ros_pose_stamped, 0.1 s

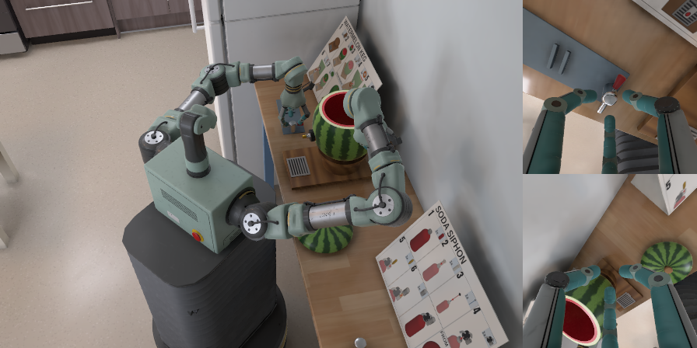R 420 -339 1110, 32 -11 -94, -80 50 -33, 33, tips 0 -25 146, 21 12 146, -21 12 146. L 574 88 861, -1 0 -100, 32 -95 0, 43, tips 0 29 146, 25 -15 146, -26 -15 146. Base. Camera -602 -810 2286, 48 44 -76, 65 -76 -3
right_pose: {position: {x: 0.4196, y: -0.3386, z: 1.1105}, orientation: {x: -0.485, y: 0.857, z: -0.131, w: 0.113}}
right_gripper: {position: 0.0332}
right_thumb: {thumb_x: 0.0000, thumb_y: -0.0247, thumb_z: 0.1464}
right_index: {index_x: 0.0212, index_y: 0.0121, index_z: 0.1465}
right_middle: {middle_x: -0.0215, middle_y: 0.0124, middle_z: 0.1464}
left_pose: {position: {x: 0.5743, y: 0.0880, z: 0.8610}, orientation: {x: 0.986, y: 0.164, z: -0.004, w: 0.000}}
left_gripper: {position: 0.0433}
left_thumb: {thumb_x: 0.0000, thumb_y: 0.0294, thumb_z: 0.1462}
left_index: {index_x: 0.0254, index_y: -0.0152, index_z: 0.1461}
left_middle: {middle_x: -0.0259, middle_y: -0.0151, middle_z: 0.1464}
base: {forward: 0.0000, left: 0.0000, turn_left: 0.000}

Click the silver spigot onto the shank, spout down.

right_pose: {position: {x: 0.4194, y: -0.3389, z: 1.1099}, orientation: {x: -0.484, y: 0.858, z: -0.131, w: 0.113}}
right_gripper: {position: 0.0330}
right_thumb: {thumb_x: 0.0000, thumb_y: -0.0243, thumb_z: 0.1464}
right_index: {index_x: 0.0209, index_y: 0.0117, index_z: 0.1461}
right_middle: {middle_x: -0.0216, middle_y: 0.0123, middle_z: 0.1464}
left_pose: {position: {x: 0.5737, y: 0.0877, z: 0.8450}, orientation: {x: 0.986, y: 0.164, z: -0.004, w: -0.001}}
left_gripper: {position: 0.0435}
left_thumb: {thumb_x: 0.0000, thumb_y: 0.0291, thumb_z: 0.1461}
left_index: {index_x: 0.0257, index_y: -0.0154, index_z: 0.1462}
left_middle: {middle_x: -0.0262, middle_y: -0.0150, middle_z: 0.1462}
